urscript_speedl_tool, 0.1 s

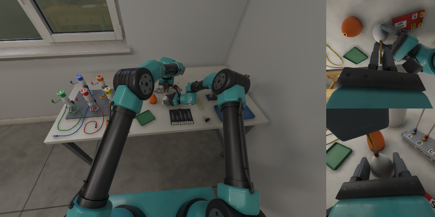R 26 691 702, -88 34 34, 36 0 93, 58. L 23 594 702, 0 100 0, 98 0 -20, 13. Camera 739, 0 75 66, 100 0 0

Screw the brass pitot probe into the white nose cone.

speedl(in_tool([0.000, 0.000, 0.000, 0.00, 0.00, 0.00]), a=5) # right
rq_move(123) # right
speedl(in_tool([0.000, 0.000, 0.000, -0.02, 0.02, -2.05]), a=5) # left
rq_move(220) # left
